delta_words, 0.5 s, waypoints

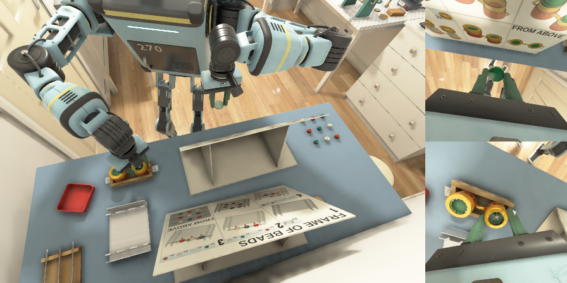R -231 635 260, 1 100 0, 63 -1 77, 48. L 40 504 438, 1 100 1, -97 1 -22, 34. Base. Camera 691, 3 87 50, 100 -4 0

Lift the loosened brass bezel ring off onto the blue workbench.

R right 0 tipnear 1 ccw 63 close 3 L close 2 B500500500
